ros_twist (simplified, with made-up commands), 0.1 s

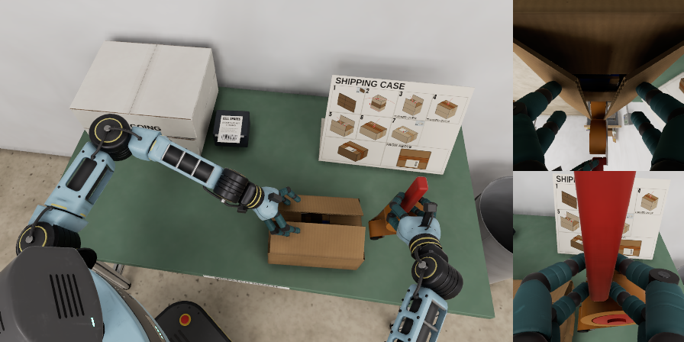R 728 -248 281, 69 58 -43, 65 -76 4, 15, tips 19 -15 130, 19 16 131, -19 16 131, -19 -15 130. L 552 -43 160, 45 -52 -72, 76 65 0, 76, tips 18 46 131, 19 -46 131, -19 -45 131, -19 46 131. Base. Camera 228 -265 1062, 34 37 -86, 71 -70 -2

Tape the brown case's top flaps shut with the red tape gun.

right_twist: {linear: {x: -0.040, y: 0.037, z: -0.078}, angular: {x: 0.00, y: 0.00, z: 0.00}}
right_gripper: {position: 0.000}
right_thumb: {thumb_x: 0.000, thumb_y: 0.000, thumb_z: 0.000}
right_index: {index_x: 0.000, index_y: 0.000, index_z: 0.000}
right_middle: {middle_x: 0.000, middle_y: 0.000, middle_z: 0.000}
right_ring: {ring_x: 0.000, ring_y: 0.000, ring_z: 0.000}
left_twist: {linear: {x: -0.001, y: 0.000, z: -0.060}, angular: {x: 0.00, y: 0.00, z: 0.00}}
left_gripper: {position: 0.075}
left_thumb: {thumb_x: 0.000, thumb_y: 0.000, thumb_z: 0.000}
left_index: {index_x: 0.000, index_y: 0.000, index_z: 0.000}
left_middle: {middle_x: 0.000, middle_y: 0.000, middle_z: 0.000}
left_ring: {ring_x: 0.000, ring_y: 0.000, ring_z: 0.000}
cmd_vel: {linear: {x: 0.000, y: 0.000}, angular: {z: 0.00}}
